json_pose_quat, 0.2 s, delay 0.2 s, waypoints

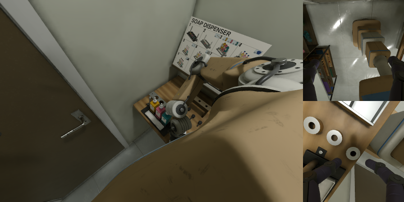R 131 -261 911, 0 0 -100, -50 87 0, 44, tips 0 -31 146, 0 30 147. L 332 230 1364, -18 0 -98, 0 -100 0, 126, tips 0 75 146, 0 -74 147. Base. Head -40 55. Camera 70 -47 1582, 44 -37 -82, -64 -77 0
{"right": {"position": [0.131, -0.261, 0.911], "rotation": [0.001, -0.257, 0.966, 0.000], "gripper": 0.044, "thumb": [0.000, -0.031, 0.146], "index": [0.000, 0.030, 0.147]}, "left": {"position": [0.332, 0.230, 1.364], "rotation": [0.000, -0.996, 0.000, 0.091], "gripper": 0.126, "thumb": [0.000, 0.075, 0.146], "index": [0.000, -0.074, 0.147]}, "base": [0.000, 0.000, 0.000], "head": [-0.697, 0.959]}

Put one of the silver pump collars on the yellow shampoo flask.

{"right": {"position": [0.131, -0.261, 0.901], "rotation": [0.001, -0.256, 0.967, -0.001]}, "left": {"rotation": [0.001, -0.996, 0.000, 0.091]}}
